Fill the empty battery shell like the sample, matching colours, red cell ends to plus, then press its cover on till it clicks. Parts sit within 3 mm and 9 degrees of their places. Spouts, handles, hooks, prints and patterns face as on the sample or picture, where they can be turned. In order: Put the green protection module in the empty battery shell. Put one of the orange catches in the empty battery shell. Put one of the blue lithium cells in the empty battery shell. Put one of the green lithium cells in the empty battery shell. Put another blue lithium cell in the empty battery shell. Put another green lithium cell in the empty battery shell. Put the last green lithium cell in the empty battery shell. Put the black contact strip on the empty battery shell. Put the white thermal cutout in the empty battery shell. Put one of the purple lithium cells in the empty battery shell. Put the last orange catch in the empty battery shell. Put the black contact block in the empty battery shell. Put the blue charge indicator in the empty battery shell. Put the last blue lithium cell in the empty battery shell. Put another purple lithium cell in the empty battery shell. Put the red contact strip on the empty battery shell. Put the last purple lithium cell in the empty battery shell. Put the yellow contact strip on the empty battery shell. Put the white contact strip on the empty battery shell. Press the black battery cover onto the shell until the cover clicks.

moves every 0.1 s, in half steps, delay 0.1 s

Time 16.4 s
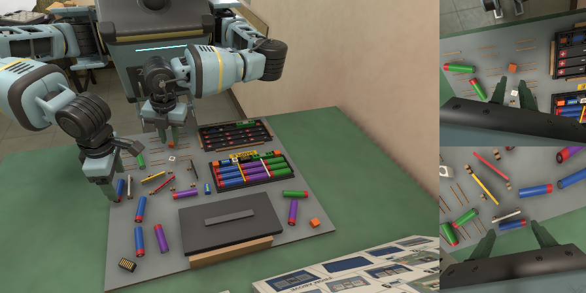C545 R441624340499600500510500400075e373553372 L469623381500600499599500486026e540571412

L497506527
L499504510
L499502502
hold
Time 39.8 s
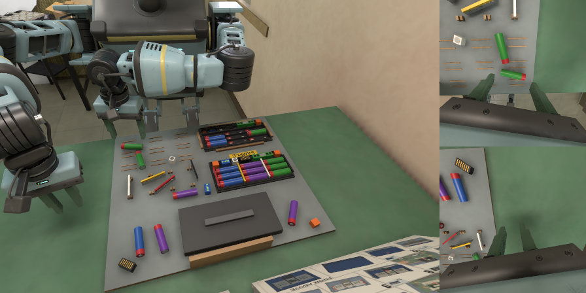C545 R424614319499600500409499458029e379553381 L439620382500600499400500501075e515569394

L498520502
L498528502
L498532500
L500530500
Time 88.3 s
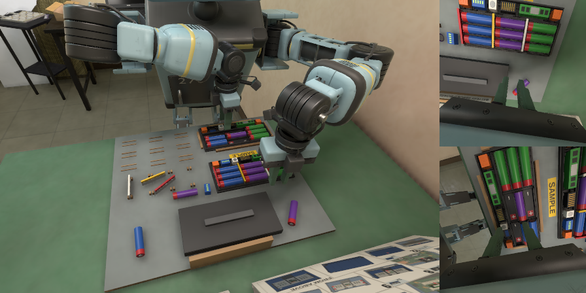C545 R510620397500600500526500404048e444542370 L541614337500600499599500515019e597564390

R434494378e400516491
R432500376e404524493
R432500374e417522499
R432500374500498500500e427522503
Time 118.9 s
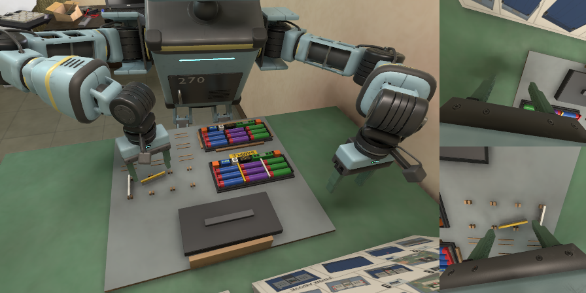C545 R461624351499600500414499449079e389556375 L581614334501600500403501475069e614571402

R498518500500500498500
R498522500
R500520500
R500514500
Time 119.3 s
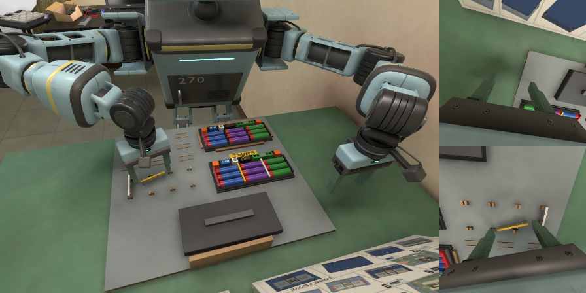C545 R460627351500600500414500449079e389558375 L581614334501600500403501475069e614571402

R500510500
hold
hold
R500500500500502500486
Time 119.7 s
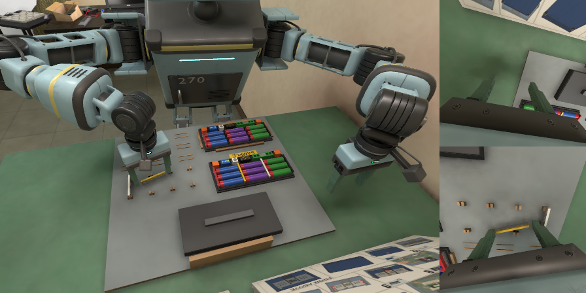C545 R460629351500600500414500449079e389559374 L581614334501600500403501475069e614571402

hold
R500500500500500500500
hold
hold
hold
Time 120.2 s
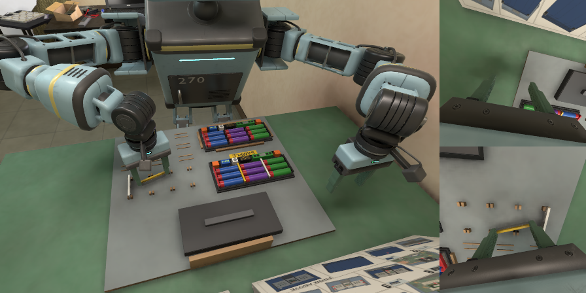C545 R460629351500600500414500449068e389559374 L581614334501600500403501475069e614571402

R500492500
R502484500
R504468503500496500500
R511456510500490500500
R536458530500474500500
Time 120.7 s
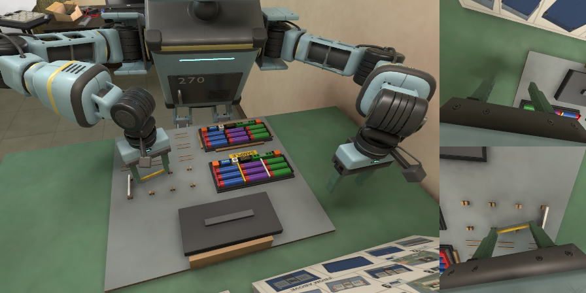C545 R461625351500600500414500448068e389557375 L581614334501600500403501475069e614571402

R563470552500456500500e547474483
R590484573500436500500e571476473
R608494588500422500500e594482466
R617500597500416500500
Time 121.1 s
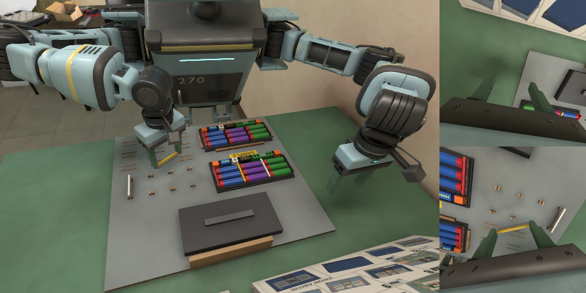C545 R473619361500600500434500425068e398552372 L581614334501600500403501475069e614571402

R618502599500414500500
R617506595502416498500
R610510590502422498500e629506490
R586512570500440498500
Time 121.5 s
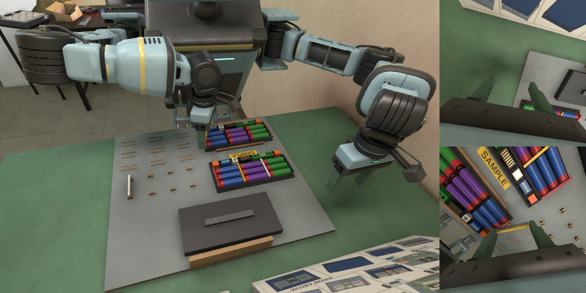C545 R498619381499600500491500400068e425552365 L581614334501600500403501475069e614571402

R559512548500458498500
R529510523500478498500
R509506507
R502502500500500500500
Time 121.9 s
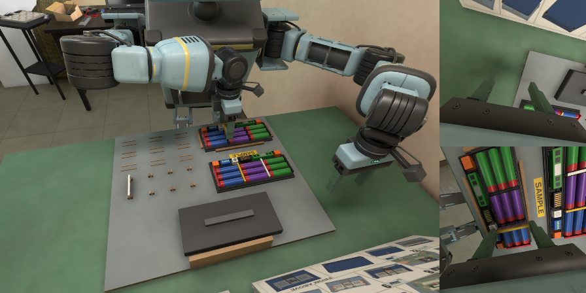C545 R512621392500600500525500403068e441553365 L581614334501600500403501475069e614571402

R500500500
hold
hold
hold
R500510500
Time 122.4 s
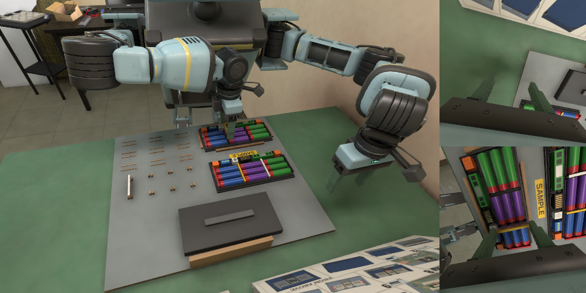C545 R512622393500600500525500403068e442553365 L581614334501600500403501475069e614571402

R500518502
R498522502
R500520500
R500518500
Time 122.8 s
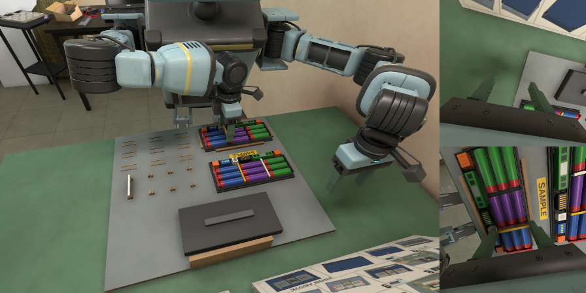C545 R512625393500600500525500403068e442555365 L581614334501600500403501475069e614571402

R500516500
R500512500
R500510500
R500508500
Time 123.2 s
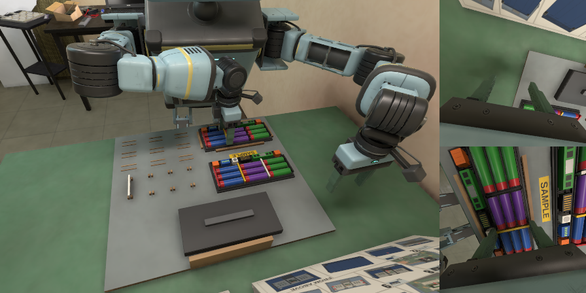C545 R512628393500600500525500403068e443557364 L581614334501600500403501475069e614571402

hold
R500504500
R500500500
R500498500
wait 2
R500498498498500500505
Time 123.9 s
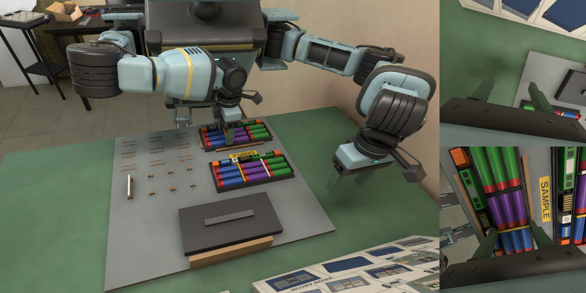C545 R512628393500600500525500403068e443557364 L581614334501600500403501475069e614571402

hold
hold
R500500500
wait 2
R500494500
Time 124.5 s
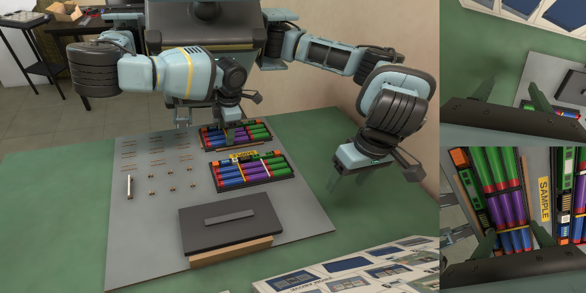C545 R512628393500600499525500403073e443557364 L581614334501600500403501475069e614571402

R496484497500500500506
R482470487
R462460472
R435468451e417480501
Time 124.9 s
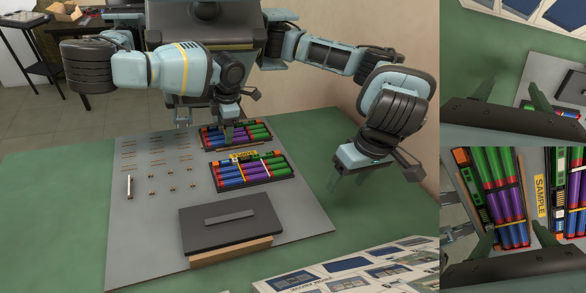C545 R510623391500600499525499403079e440555365 L581614334501600500403501475069e614571402

R411482434
R397492423
R393498421
R391500418500502502500
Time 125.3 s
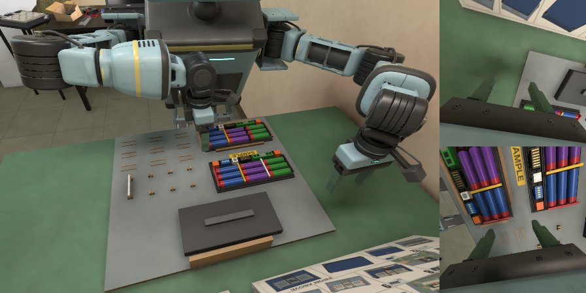C545 R490619376500600500525500403079e418554365 L581614334501600500403501475069e614571402

R391500418e392512534
R391500418e401512539
R393500419e411518541
R397506421e425520539
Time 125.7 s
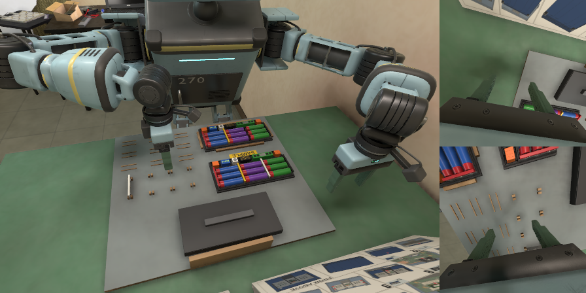C545 R467620359500600500524500403079e394557372 L581614334501600500403501475069e614571402

R404512426e440518535
R424518444
R447520461
R473514480
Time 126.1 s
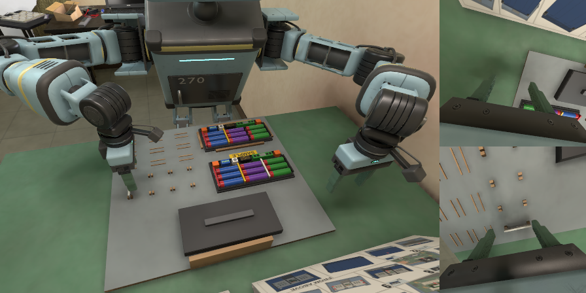C545 R448622346500600500524500403079e380562380 L581614334501600500403501475069e614571402

R491506491
hold
R500500500500502500500
hold
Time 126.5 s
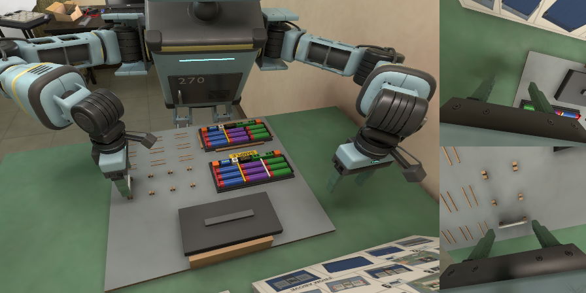C545 R446624344499600500524500403079e379563381 L581614334501600500403501475069e614571402

R500500500500500500500
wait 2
R502508500
R502516500
R502522500
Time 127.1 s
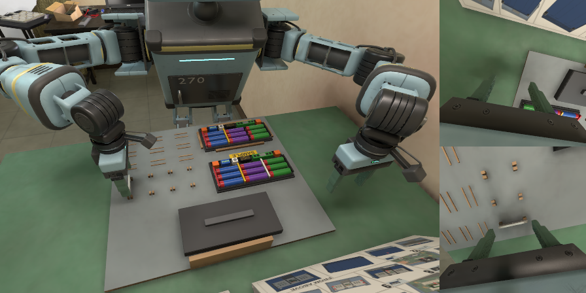C545 R446624344499600500524500403079e379563380 L581614334501600500403501475069e614571402

R500520500
R500514500500498500500
R500508500
hold
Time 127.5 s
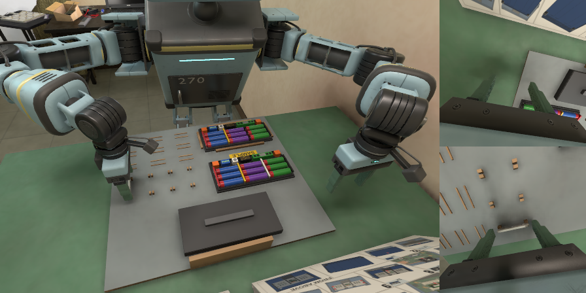C545 R446628344499600500524500403079e379565380 L581614334501600500403501475069e614571402

hold
R500500500500500500486
hold
hold
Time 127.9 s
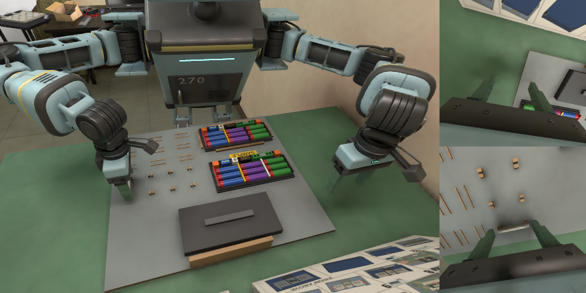C545 R446629344499600500525500403076e379565380 L581614334501600500403501475069e614571402

hold
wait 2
R500494500
R500484500
R504466503
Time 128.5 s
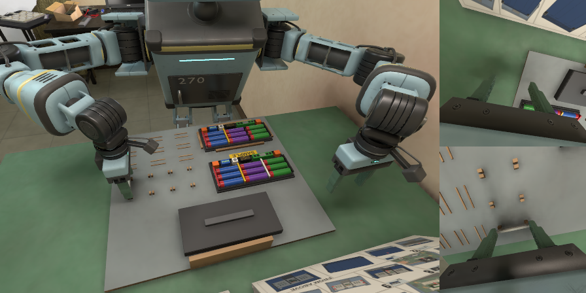C545 R446628344499600500525500403068e379565380 L581614334501600500403501475069e614571402

R511454508
R533458521e520474491
R559472537e533474481
R585486554e551476469
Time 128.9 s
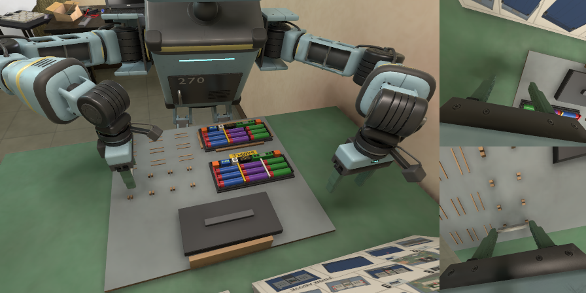C545 R451620347499600500525500403068e381562380 L581614334501600500403501475069e614571402

R601494564
R608500571
R610502572
R610500572e601482465
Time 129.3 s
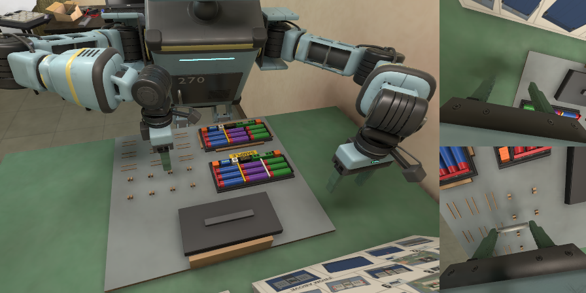C545 R473619361499600500525500403068e395557372 L581614334501600500403501475069e614571402

R610500572e608478472
R610500572e617486478
R610500572e620488486
R610500572e622492495
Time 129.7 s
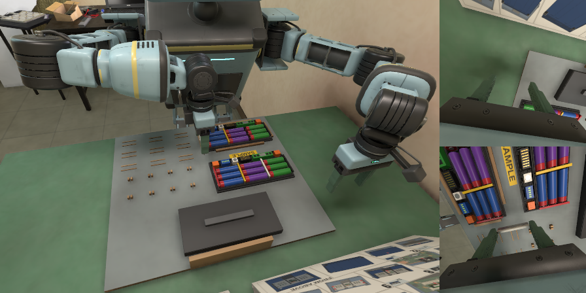C545 R496618376499600500525500403068e418554365 L581614334501600500403501475069e614571402

R610502572502498498500e623494505
R607504569
R597510564
R577512550
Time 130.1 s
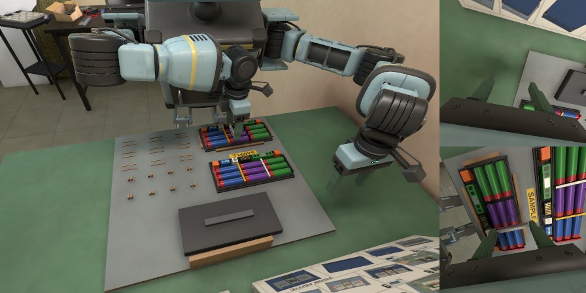C545 R520619391499600500525501403068e445552366 L581614334501600500403501475069e614571402

R553514535
R528510516
R511504506
R502500500
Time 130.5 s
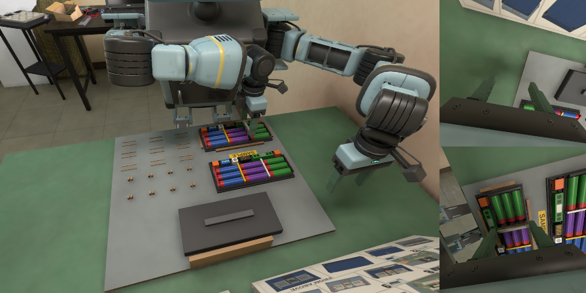C545 R530622397499600500525500403068e459554369 L581614334501600500403501475069e614571402

hold
hold
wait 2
R500510500498500500500
R500520500
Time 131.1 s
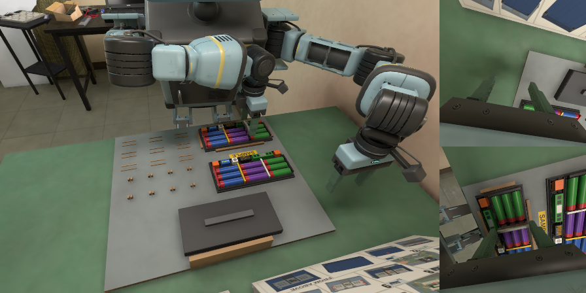C545 R530622397500600500525500403068e459554369 L581614334501600500403501475069e614571402

R498522502
R498520500
R500518500
R500516500
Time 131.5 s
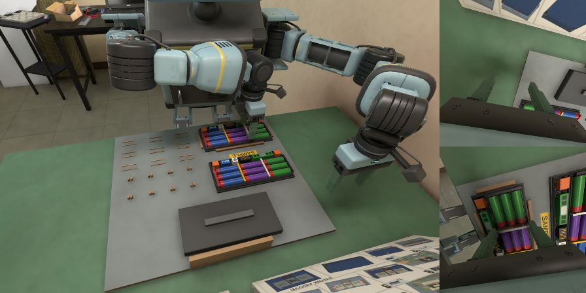C545 R530626397500600499525499403068e460556369 L581614334501600500403501475069e614571402

R500514500
R500510500
R500508500
hold
R500506500
R500502500
R500500500
hold
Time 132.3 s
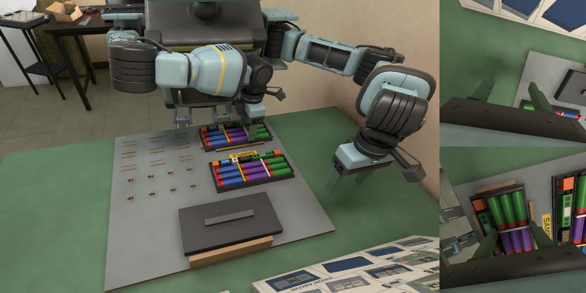C545 R530628397500600499525499403068e460557369 L581614334501600500403501475069e614571402

hold
R500500498500500500510
R500500498500500500505
hold
hold
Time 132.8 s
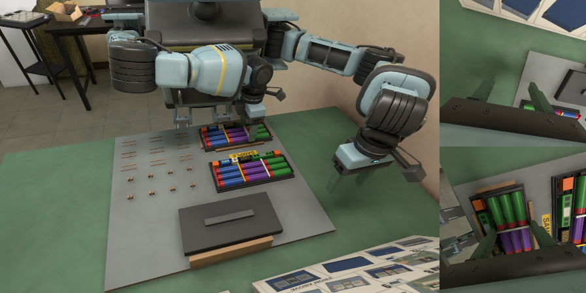C545 R530628397500600499525499403073e460557369 L581614334501600500403501475069e614571402

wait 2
R498494500
R499484496500500500460
R495470479500500500460
R491460456500500500460
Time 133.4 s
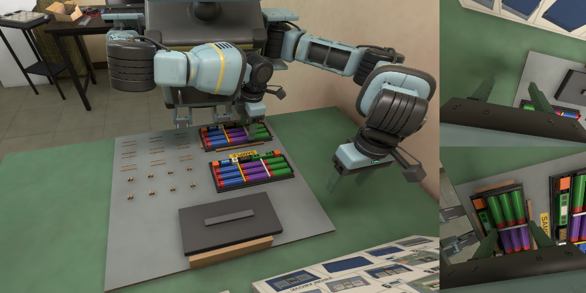C545 R529626396500600499525499403060e460556369 L581614334501600500403501475069e614571402

R483466425500502500473
R478482395e455498487
R472494378e452504486
R471498372
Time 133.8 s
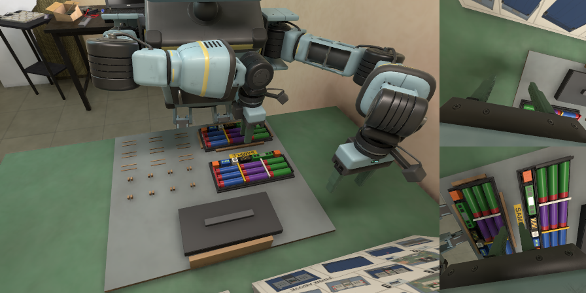C545 R525620378500600499525500403026e452555367 L581614334501600500403501475069e614571402

R471500372
R471500372498502500500
R471500372
R473500372
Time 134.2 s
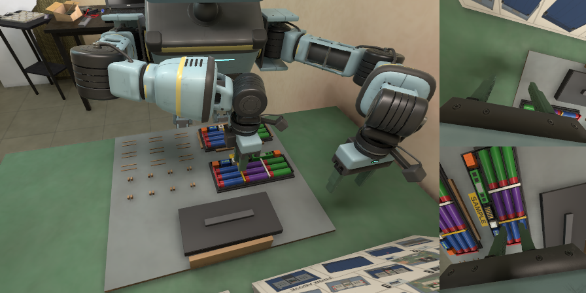C545 R519620351500600499524499403026e444558364 L581614334501600500403501475069e614571402

R473502374
R476506383500502502500
R480510408
R488510435
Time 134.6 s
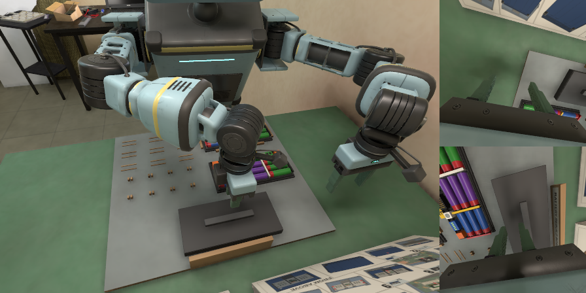C545 R513620325499600500523500403026e446563364 L581614334501600500403501475069e614571402

R495506467
R500502486
hold
hold
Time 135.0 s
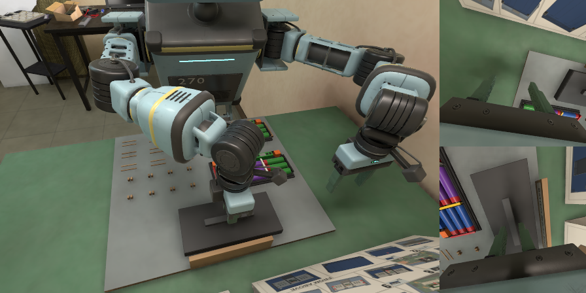C545 R512621319499600500523500403026e450565364 L581614334501600500403501475069e614571402

hold
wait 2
R500510502500500498500
R499520504
R500526502
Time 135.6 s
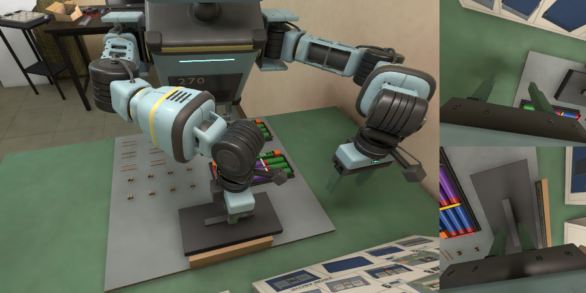C545 R512622319499600499523500403026e450566364 L581614334501600500403501475069e614571402

R502524500
R502518500
R500510500
hold
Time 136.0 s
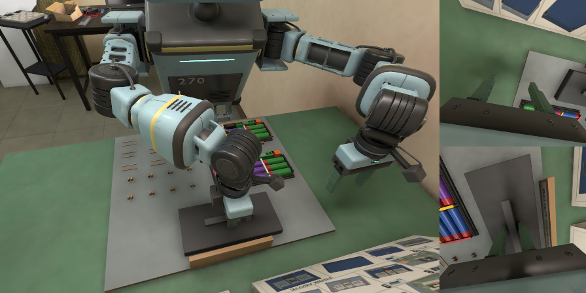C545 R512627319499600499523500403026e449568364 L581614334501600500403501475069e614571402

hold
R500500500500500500485
hold
hold
